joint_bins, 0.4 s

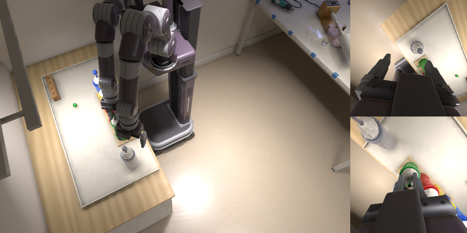R joints -54 62 4 83 0 15 1, 373 246 1036, 16 23 -96, 81 -59 0, 24. L joints 43 17 29 103 1 21 0, 345 459 1161, 12 11 -99, 69 -72 1, 94. Torso joints 935. Base. Camera 362 883 2101, -22 -42 -88, -89 46 0

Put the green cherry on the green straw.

128 113 126 136 127 136 129 66 128 128 128 128 128 128 128 255 128 128 128 128
